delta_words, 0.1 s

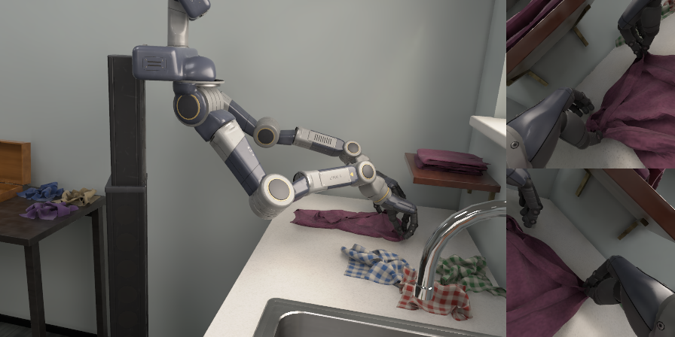R 466 499 1233, 20 98 1, 98 -20 7, 0, tips 14 43 124, 22 49 125, 3 48 126, -12 47 121, -28 49 109. L 485 502 1441, 21 97 -13, -82 24 51, 44, tips 15 -17 125, 21 -76 125, 4 -76 126, -13 -76 122, -27 -79 109. Base. Camera 1442, 1 25 97, 100 -5 0

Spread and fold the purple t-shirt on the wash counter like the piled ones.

R right 0t506538477i496478488m502487493r500500500l500500500 L left 1 up 14 away 4 open 1t500500500i500500500m500500500r500500500l500500500 B500500500
